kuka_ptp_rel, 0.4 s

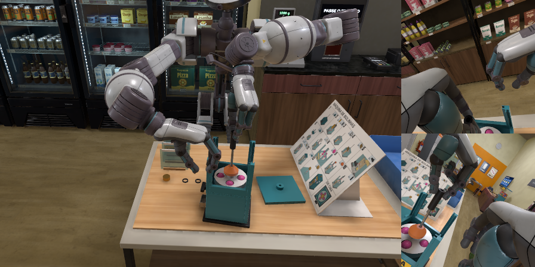R joints 110 21 -63 38 119 -81 -70, 951 -97 281, 3 30 -95, 8 95 31, 20, tips 22 38 153, 34 78 154, 9 79 154. L joints 137 27 -105 95 71 -74 96, 835 2 327, 7 -16 -98, -93 -36 -1, 3, tips 22 -41 153, 24 -73 156, 9 -55 79. Torso joints 457. Base. Camera 1608 -92 764, -87 -1 -50, -2 100 1

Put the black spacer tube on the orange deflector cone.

R: PTP_REL {A1 -0.07, A2 0.06, A3 0.01, A4 0.08, A5 0.01, A6 0.02, A7 0.00}
L: PTP_REL {A1 -2.42, A2 0.16, A3 -1.87, A4 1.91, A5 -4.36, A6 1.88, A7 3.65}
L: GRIP(0.0)
